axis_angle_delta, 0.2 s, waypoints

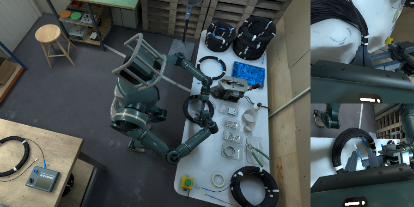R 434 46 844, -41 68 -61, -7 64 76, 30. L 470 85 812, 9 -77 -64, 2 -64 77, 2. Base. Camera 276 -542 2053, -11 43 -90, 97 24 0

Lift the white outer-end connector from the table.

right position: 0.1 0.4 -1.4; rotation: 0.21 -0.76 0.61 5.2; gripper: 2.4
left position: 0.0 0.0 0.0; rotation: 0.03 -0.20 -0.98 0.1; gripper: 0.0
base: 0.0 0.0 0.0
